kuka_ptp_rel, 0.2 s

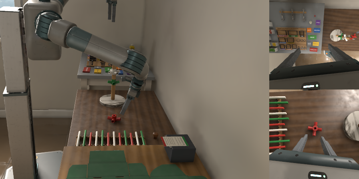R joints 74 34 -109 96 95 -65 -98, 487 -154 84, -32 14 -94, 40 92 0, 60. L joints 139 64 -124 96 111 -99 27, 534 491 550, 0 0 -100, 0 -100 0, 128. Torso joints 800. Base. Camera 82 -1501 803, 30 87 -38, 95 -30 8

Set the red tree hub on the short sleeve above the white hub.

R: PTP_REL {A1 -0.13, A2 0.05, A3 0.04, A4 0.01, A5 -0.13, A6 0.03, A7 0.00}
